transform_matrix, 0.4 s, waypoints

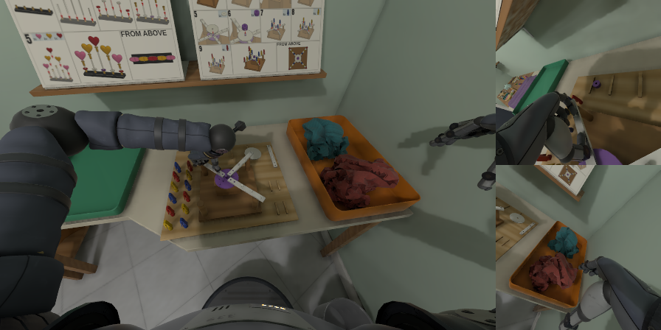R 360 -440 319, 0 0 -100, 100 0 0, 96, tips 15 -12 123, 21 106 124, 4 106 125, -13 107 122, -28 104 102. L 529 144 106, 0 1 -100, -60 -80 -1, 24, tips 16 -20 106, 16 -74 107, 7 -45 63, -10 -43 56, -22 -42 51. Base. Head 0 49. Camera 128 0 571, 66 0 -75, 0 -100 0
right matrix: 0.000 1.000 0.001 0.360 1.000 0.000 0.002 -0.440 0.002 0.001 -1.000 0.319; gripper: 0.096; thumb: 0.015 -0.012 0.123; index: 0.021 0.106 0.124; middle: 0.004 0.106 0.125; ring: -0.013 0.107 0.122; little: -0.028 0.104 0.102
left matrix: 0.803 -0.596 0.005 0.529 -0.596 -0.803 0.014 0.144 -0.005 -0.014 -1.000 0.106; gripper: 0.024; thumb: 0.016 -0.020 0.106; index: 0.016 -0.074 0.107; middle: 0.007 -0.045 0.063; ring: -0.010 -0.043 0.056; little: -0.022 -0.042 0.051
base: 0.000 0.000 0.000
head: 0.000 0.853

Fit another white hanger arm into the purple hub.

right matrix: 0.000 1.000 0.000 0.361 1.000 0.000 0.001 -0.439 0.001 0.000 -1.000 0.318
left matrix: 0.803 -0.596 0.004 0.529 -0.596 -0.803 0.014 0.144 -0.005 -0.013 -1.000 0.104; gripper: 0.027; thumb: 0.016 -0.018 0.106; index: 0.016 -0.076 0.107; little: -0.022 -0.042 0.052
